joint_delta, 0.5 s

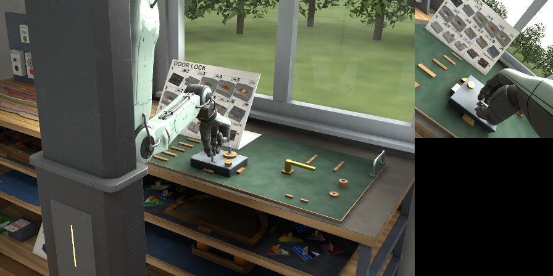R joints -6 -15 116 -2 -62 4, 483 59 89, 4 2 -100, 100 5 4, 14, tips 19 40 148, 31 73 150, 8 73 149, -14 48 76. Torso joints 824. Base. Camera -800 -758 735, 78 51 -37, 55 -83 1

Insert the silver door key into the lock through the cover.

R500506546501448498501t500500500i500501500m500500500r500500504
